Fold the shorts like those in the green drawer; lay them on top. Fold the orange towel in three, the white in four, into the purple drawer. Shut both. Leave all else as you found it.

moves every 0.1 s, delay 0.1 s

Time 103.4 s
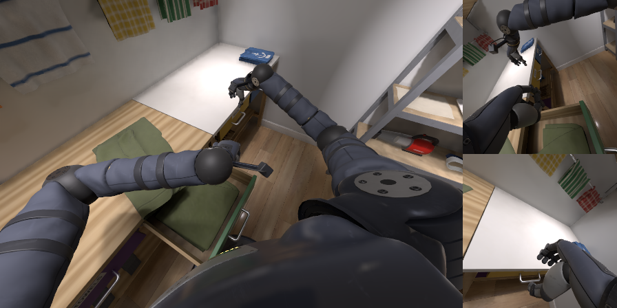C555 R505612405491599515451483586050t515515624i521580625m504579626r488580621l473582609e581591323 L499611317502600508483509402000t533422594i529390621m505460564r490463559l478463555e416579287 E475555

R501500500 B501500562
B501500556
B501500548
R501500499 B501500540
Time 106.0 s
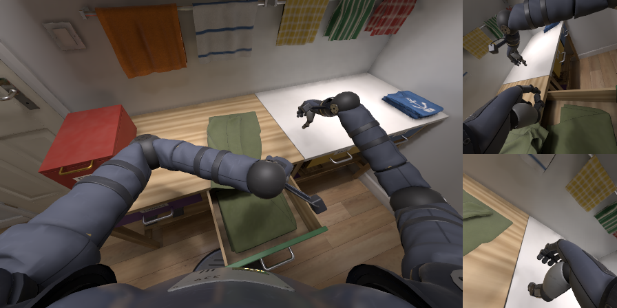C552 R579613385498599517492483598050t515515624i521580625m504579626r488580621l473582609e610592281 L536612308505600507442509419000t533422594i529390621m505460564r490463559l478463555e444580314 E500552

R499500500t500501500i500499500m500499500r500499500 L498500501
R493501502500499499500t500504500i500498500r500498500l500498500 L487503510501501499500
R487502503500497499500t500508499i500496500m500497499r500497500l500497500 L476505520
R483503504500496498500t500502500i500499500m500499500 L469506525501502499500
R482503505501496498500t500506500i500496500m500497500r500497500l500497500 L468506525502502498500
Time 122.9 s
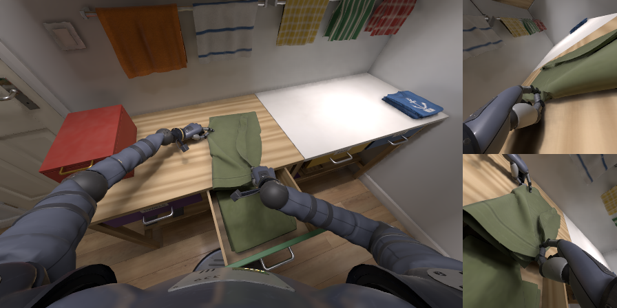C552 R526643322512599512490490599000t533578595i529610621m505540564r491538559l478537555e598615266 L463650394530590531437543436000t533422595i529390622m505460564r490463559l478463555e402594295 E500552

R505501511
R504500512
R503499512 Li499504501
R503500511e502495506
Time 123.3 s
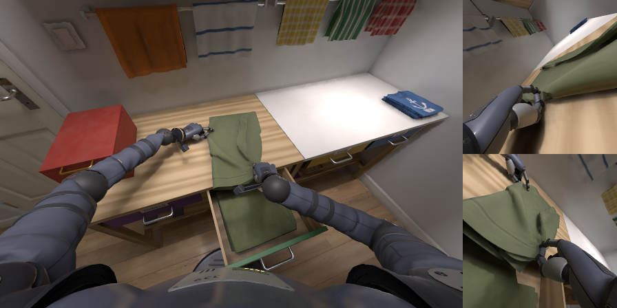C552 R529643326513599511490490599000t533578595i529610621m505540564r491538559l478537555e599613268 L463650394530590531437543436000t533422595i529390622m505460564r490463559l478463555e402594295 E500552

R503501511
R503500512
R503500512
R503500512
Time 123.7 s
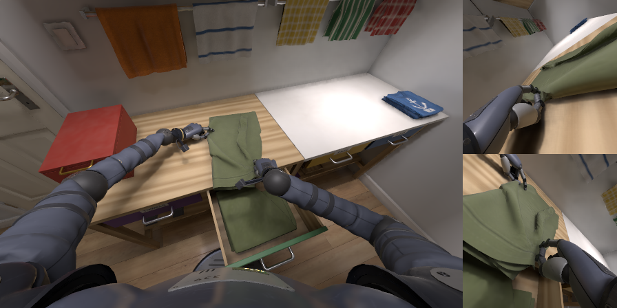C552 R530643332513599511490490599000t533578595i528610621m505540564r491538559l478537555e600612270 L463650394530590531437543436000t533422595i529390621m505460564r490463559l478463555e402594295 E500552

R503500512
R503500512
R503500512
R503500512
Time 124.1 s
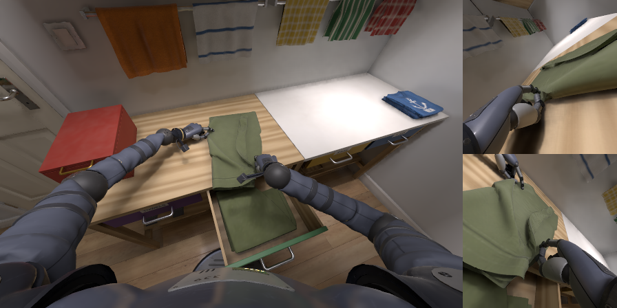C552 R532643337513599511490490599000t533578595i528610621m505540564r491538559l478537555e600611271 L463650394530590531437543436000t533422595i529390621m505460564r490463559l478463555e402594295 E500552

R502500512
R502500512
R503500512
R503500512
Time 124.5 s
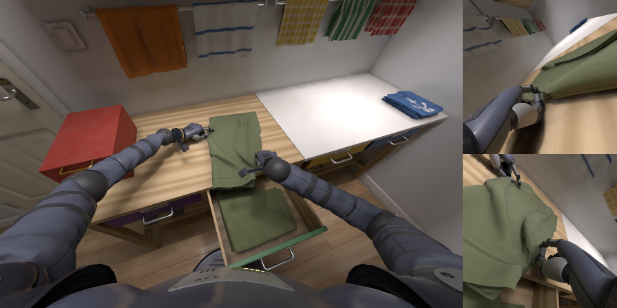C552 R533643342513599511490490599000t533578595i528610621m505540564r491538559l478537555e599610273 L463650394530590531437543436000t533422595i529390621m505460564r490463559l478463555e402594295 E500552

R503500512
R502500511 Li500505502
R502500507
R501500503
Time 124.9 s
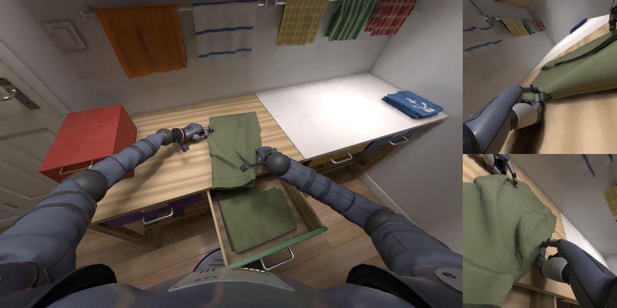C552 R534643347513599511490490599000t533578595i528610621m505540564r491538559l478537555e599609275 L463650394530590531437543436000t533422595i529390621m505460564r490463559l478463555e402594295 E500552

hold
hold
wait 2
R498501501
Li499505501
